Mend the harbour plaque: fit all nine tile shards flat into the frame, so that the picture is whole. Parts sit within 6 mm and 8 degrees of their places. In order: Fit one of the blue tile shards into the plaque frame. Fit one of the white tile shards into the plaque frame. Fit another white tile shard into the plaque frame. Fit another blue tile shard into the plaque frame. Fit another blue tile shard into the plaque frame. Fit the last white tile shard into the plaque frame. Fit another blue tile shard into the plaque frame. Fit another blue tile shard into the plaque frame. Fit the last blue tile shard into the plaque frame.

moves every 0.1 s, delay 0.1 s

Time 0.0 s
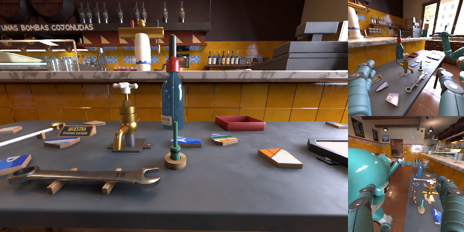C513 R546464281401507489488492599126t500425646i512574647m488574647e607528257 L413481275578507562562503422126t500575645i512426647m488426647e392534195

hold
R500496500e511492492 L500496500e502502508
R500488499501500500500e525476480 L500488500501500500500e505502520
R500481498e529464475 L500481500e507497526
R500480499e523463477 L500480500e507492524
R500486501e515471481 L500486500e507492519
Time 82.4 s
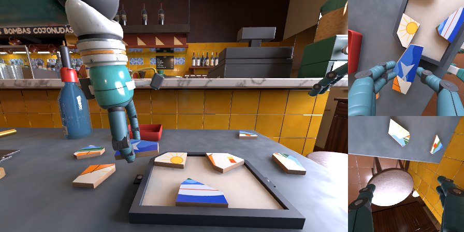C513 R597507309516590539478464591126t500425646i512574647m488574647e638471234 L480526303509598519528516405039t500529645i512471647m488473646e398468294

L551500484504505494500
L551501484504505493500
L550502484501504494500
L551502484496504499500
L550504486492504505500
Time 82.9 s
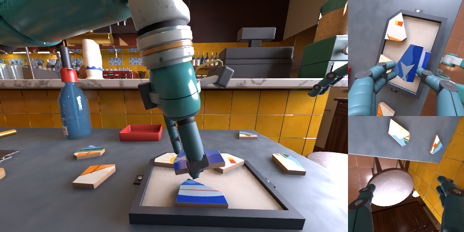C513 R597507309516590539478464591126t500425646i512574647m488574647e639471234 L508527295520596521522517404039t500529645i512471647m488473646e422473304

L546506488490504509500
L536509490489503511500
L522512494490502512500
L510511497492502510500
L503506499496501505500
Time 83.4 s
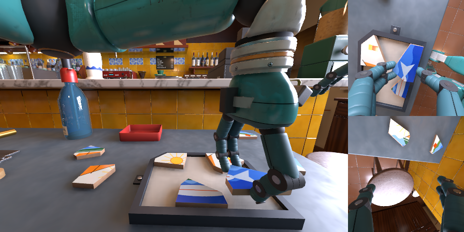C513 R597507309516590539478464591126t500425646i512574647m488574647e638471234 L526532289503600502515502401039t500529645i512471647m488473646e451474305

hold
hold
L500500500500500500500
L499501502
L498503503
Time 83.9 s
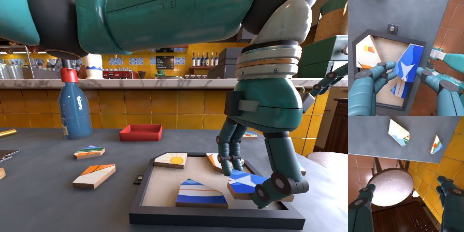C513 R597507309516590539478464591126t500425646i512574647m488574647e638471234 L527533289500600500514500401039t500529645i512471647m488473646e454475304

L498504502
L499505501
L500505500
L500505500
L500505500
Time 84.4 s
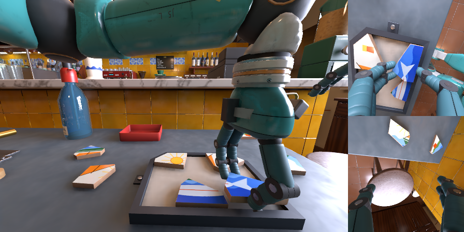C513 R597507309516590539478464591126t500425646i512574647m488574647e639472234 L526535289500600500514500401039t500529645i512471647m488473646e454476304

L500505500
L500505500
L500500500
hold
hold
hold
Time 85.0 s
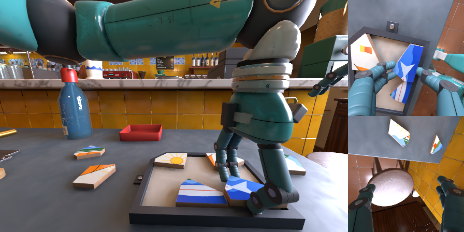C513 R597507309516590539478464591126t500425646i512574647m488574647e638472234 L526536289500600500514500401039t500528645i512471647m488473646e454477304

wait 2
Lt500491498i500508498m500505499
Lt500496500i500503500m500502500
Lt500501500i500499500m500499500
Lt500502500i500498500m500498500
Lt500503500i500497500m500497500
Lt500503500m500497500
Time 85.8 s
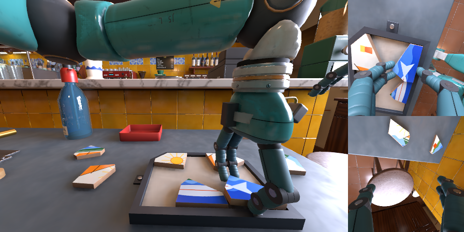C513 R597507309516590539478464591126t500425646i512574647m488574647e638472234 L526536289500600500514500401043t500530645i512469647m488471646e454477304

hold
Lt500502500
Lt500502500
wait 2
L500485500501498500500
L499470500501495499500t500504500i500496500m500496500
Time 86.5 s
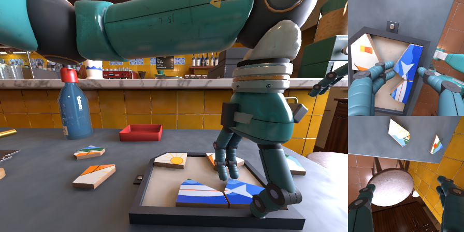C513 R597507309516590539478464591126t500425646i512574647m488574647e639471234 L526536289500600500515500401048t500533645i512467647m488469646e454477304

L498463500503489496500t500506500i500494500m500493500
L495464500504482493500t500506500m500493500
L490459499504476492500
L483456500503472491500
L473457500502469491500
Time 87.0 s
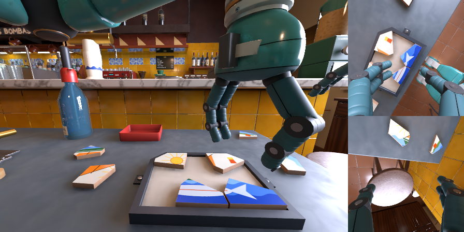C513 R597507309516590539478464591126t500425646i512574647m488574647e639472234 L523515289509599507544503410060t500539645i512462647m488462646e448467305

L464461501500468493500
L456469502497468497500
L451478502494467501500
L448488503493467503500
L446494503492467504500e454490487
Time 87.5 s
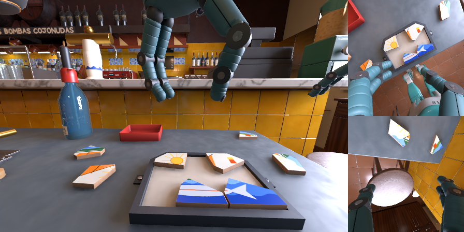C513 R597507309516590539478464591126t500425646i512574647m488574647e639472234 L501498290509599510587497451061t500540645i512462647m488462646e428457304

L445497503492468504500e450492483
L445498503493468503500
L444500503495467503500
L444501502497467502500
L444500502498468501500
